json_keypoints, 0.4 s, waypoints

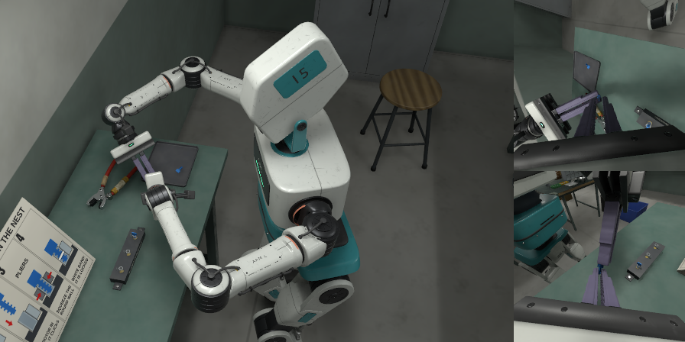R 444 -144 115, -37 64 -67, 92 31 -21, 7. L 446 -110 135, 7 -70 -71, -7 70 -71, 16. Base. Camera 372 963 1403, -14 -65 -75, -98 20 2
{"right": {"points": [488.7, -221.0, 195.4, 431.7, -148.7, 117.4, 456.4, -140.3, 111.7]}, "left": {"points": [437.2, -25.5, 220.1, 444.4, -97.3, 122.5, 446.9, -122.9, 148.2]}, "base": [0.0, 0.0, 0.000]}

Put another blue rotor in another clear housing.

{"right": {"points": [488.8, -220.3, 195.5, 434.9, -147.1, 116.6, 453.4, -140.8, 112.3]}, "left": {"points": [438.2, -31.3, 214.1, 445.6, -103.0, 116.5, 448.2, -128.6, 142.3]}, "base": [0.1, 0.1, 0.000]}
